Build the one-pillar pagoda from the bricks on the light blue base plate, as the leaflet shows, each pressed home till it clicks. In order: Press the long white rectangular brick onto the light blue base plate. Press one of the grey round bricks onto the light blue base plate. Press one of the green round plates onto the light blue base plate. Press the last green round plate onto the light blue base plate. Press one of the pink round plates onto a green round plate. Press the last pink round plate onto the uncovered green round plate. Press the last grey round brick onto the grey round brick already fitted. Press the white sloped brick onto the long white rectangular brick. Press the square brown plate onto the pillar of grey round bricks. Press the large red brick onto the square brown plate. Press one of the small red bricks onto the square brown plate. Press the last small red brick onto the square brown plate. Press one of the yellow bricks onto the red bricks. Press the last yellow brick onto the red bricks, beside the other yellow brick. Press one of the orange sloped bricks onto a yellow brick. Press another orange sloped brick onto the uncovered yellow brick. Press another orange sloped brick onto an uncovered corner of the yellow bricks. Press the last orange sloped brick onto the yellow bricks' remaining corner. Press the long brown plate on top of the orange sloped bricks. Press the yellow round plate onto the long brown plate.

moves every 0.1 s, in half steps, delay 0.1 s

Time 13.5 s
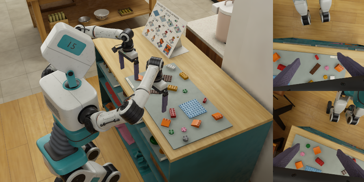C542 R513785539500600500437500577128e485728470 L476789610500600500437500578128e408734638

hold
R500496500 L500496500
R500486500e500486500 L500486500e500486500
R500472500e500472500 L500472500e500470500
R500462500e500462500 L500462500e500462500
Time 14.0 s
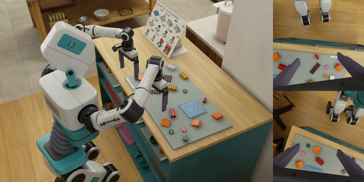C542 R513782539500600500437500577128e485725470 L476786610500600500437500578128e408730638

R500454500e498458502 L500454500e500460498
R500452500e498458502 L500452500e500460498
R500458500e500460500 L500458500e500460500
R500460500e500460500 L500460500e500460500
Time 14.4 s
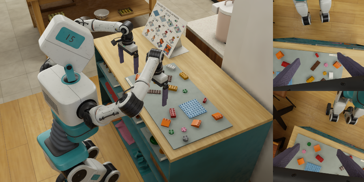C542 R513772539500600500437500577128e485716470 L476775610500600500437500578128e408721637

R500462500e500462500 L500462500e500460500
R500462500e500462500 L500462500e500462500
R500462500e500462500 L500462500e500462500
R500462500e500462500 L500464500e500462500
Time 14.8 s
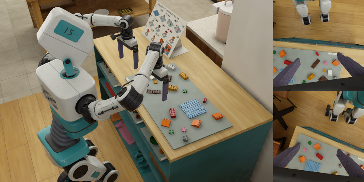C542 R513763539500600500437500577128e485707470 L476766610500600500437500578128e408712637

R500464500e500462500 L500464500e500462500
R500464500e500462500 L500464500e500462500
R500464500e500462500 L500462500e500462500
R500462500e500462500 L500462500e500462500
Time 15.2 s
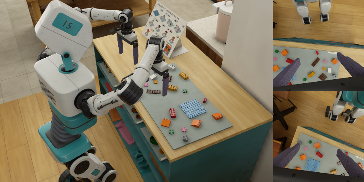C542 R513756539500600500437500578128e484701470 L476759610500600500437500578128e408706637

R500468500e502464500 L500468500e500464502
R500478500e503470497 L500480500e501470504
L500492500
hold
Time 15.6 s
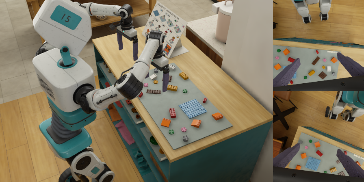C542 R513749539500600500437500577128e485693470 L476753610500600500437500578128e408698638

hold
hold
hold
hold
B501500504
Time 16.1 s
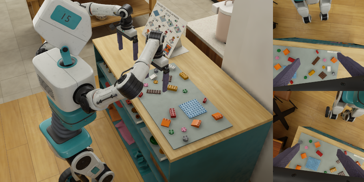C542 R513750539500600500437500577128e485693470 L476753610500600500437500578128e408698638

B502500511
B504500519
B506500526
R500500502 B507500532
